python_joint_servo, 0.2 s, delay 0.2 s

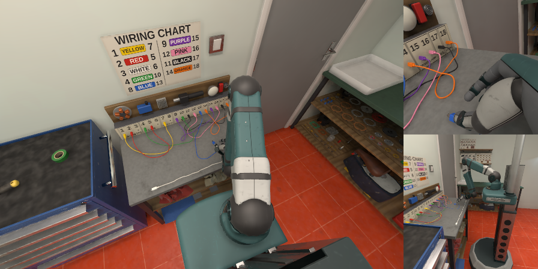R joints 19 60 142 -84 67, 471 -106 55, 75 32 -57, 39 -92 0, 10, tips 15 29 124, 15 65 126, 6 44 75. Torso joints 705. Base. Camera 10 150 828, 57 -19 -80, -32 -95 0
arm.servo_j([0.338, 1.045, 2.476, -1.473, 1.171])
arm.gripper.move(0.010)
arm.move_thumb(0.015, 0.029, 0.124)
arm.move_index(0.015, 0.065, 0.126)
arm.move_middle(0.006, 0.044, 0.075)
torso.move(0.705)
base.move(0.000, 0.000, 0.000)

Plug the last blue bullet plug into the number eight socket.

arm.servo_j([0.308, 1.165, 2.348, -1.490, 1.207])
arm.move_index(0.015, 0.065, 0.125)
arm.move_middle(0.006, 0.044, 0.074)
